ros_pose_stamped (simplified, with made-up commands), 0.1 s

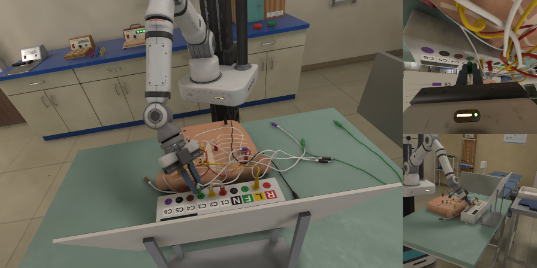R 677 248 883, 32 56 -76, -87 49 0, 11. Base. Camera 992 486 1374, -67 -41 -62, -42 90 -14
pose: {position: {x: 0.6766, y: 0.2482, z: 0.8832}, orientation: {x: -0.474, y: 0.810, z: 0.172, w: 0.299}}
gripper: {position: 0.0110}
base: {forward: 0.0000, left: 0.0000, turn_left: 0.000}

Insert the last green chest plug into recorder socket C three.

pose: {position: {x: 0.6740, y: 0.2503, z: 0.8791}, orientation: {x: -0.475, y: 0.812, z: 0.172, w: 0.294}}
gripper: {position: 0.0001}
